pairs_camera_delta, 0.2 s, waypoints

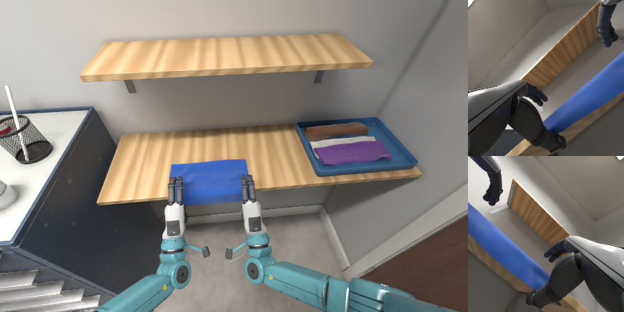R 36 106 667, -10 -59 80, -2 -81 -59, 77, tips 15 1 124, 21 93 125, 4 93 125. L -165 110 652, -10 -59 80, 3 81 59, 78, tips 15 -1 124, 21 -94 125, 4 -93 125. Base. Camera 563, 0 -67 -74

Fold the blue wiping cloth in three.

R: position x=+1 y=+5 z=-21 rotation rx=-1.4 ry=-0.1 rz=-0.2 grip=+1 thumb thumb_x=+0 thumb_y=+0 thumb_z=+0 index index_x=+0 index_y=+0 index_z=+0 middle middle_x=+0 middle_y=+0 middle_z=+0 | L: position x=+2 y=+7 z=-20 rotation rx=-1.4 ry=-0.3 rz=-0.1 grip=-1 thumb thumb_x=+0 thumb_y=+0 thumb_z=+0 index index_x=+0 index_y=+0 index_z=+1 middle middle_x=+0 middle_y=-1 middle_z=+0 | base forward=+0 left=+0 turn_left=+0.0
